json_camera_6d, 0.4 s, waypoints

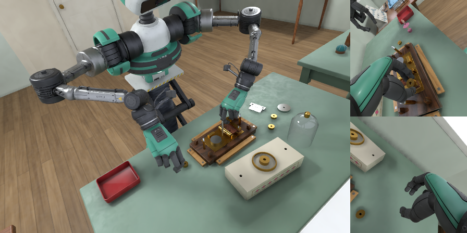R -7 139 657, 15 75 64, 56 47 -68, 38, tips 15 20 124, 23 74 125, 6 73 125, -10 40 66, -21 39 59. L 224 7 880, 16 74 65, 77 -50 38, 16, tips 14 -29 124, 24 -60 126, 6 -61 125, -10 -40 59, -21 -41 53. Base. Camera 674, -16 -75 -64
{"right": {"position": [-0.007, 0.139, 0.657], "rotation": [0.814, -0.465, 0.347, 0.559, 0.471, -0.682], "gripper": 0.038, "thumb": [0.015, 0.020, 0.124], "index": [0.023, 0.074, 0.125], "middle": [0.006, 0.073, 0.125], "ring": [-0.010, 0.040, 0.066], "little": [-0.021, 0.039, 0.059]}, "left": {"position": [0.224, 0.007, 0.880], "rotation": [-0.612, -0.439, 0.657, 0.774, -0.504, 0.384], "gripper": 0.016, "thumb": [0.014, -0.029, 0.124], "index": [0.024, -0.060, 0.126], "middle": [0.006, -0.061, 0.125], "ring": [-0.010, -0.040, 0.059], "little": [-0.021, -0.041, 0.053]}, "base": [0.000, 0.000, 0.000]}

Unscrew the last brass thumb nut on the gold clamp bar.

{"right": {"position": [-0.007, 0.139, 0.657], "rotation": [0.817, -0.463, 0.344, 0.556, 0.474, -0.683], "gripper": 0.039, "thumb": [0.015, 0.020, 0.124], "index": [0.023, 0.074, 0.125], "middle": [0.006, 0.073, 0.125], "ring": [-0.010, 0.040, 0.066], "little": [-0.021, 0.039, 0.059]}, "left": {"position": [0.225, 0.008, 0.880], "rotation": [-0.946, -0.069, 0.318, 0.282, -0.664, 0.693], "gripper": 0.002, "thumb": [0.017, -0.046, 0.120], "index": [0.022, -0.050, 0.122], "middle": [0.006, -0.052, 0.121], "ring": [-0.010, -0.041, 0.057], "little": [-0.021, -0.041, 0.052]}, "base": [0.000, 0.001, 0.001]}
